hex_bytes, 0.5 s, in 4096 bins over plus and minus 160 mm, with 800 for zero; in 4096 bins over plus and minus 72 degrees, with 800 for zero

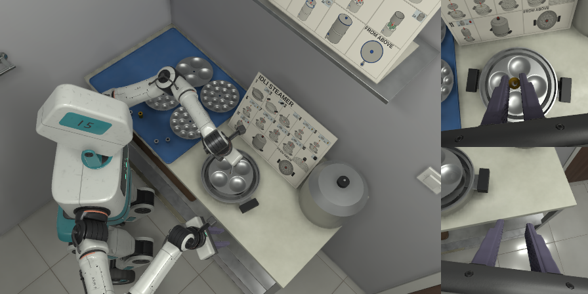R 92 1372 364, 53 82 23, 40 0 -92, 38. L 134 1317 659, 31 91 28, 68 0 -73, 18. Base. Camera 2394, 5 88 46, 100 -6 0

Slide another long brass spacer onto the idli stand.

800800800800800800B427D3803880800800800FFF800800800
